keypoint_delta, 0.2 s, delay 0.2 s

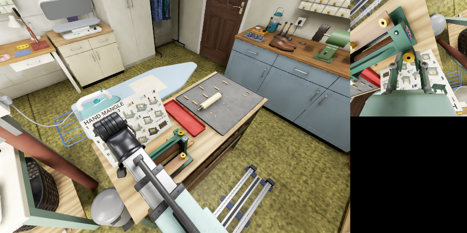R -181 559 236, 0 100 0, -96 0 -27, 29. Base. Head 50 50. Camera 778, 0 77 64, 100 0 0

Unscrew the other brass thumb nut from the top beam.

R500500500513500466487500534 B500500500
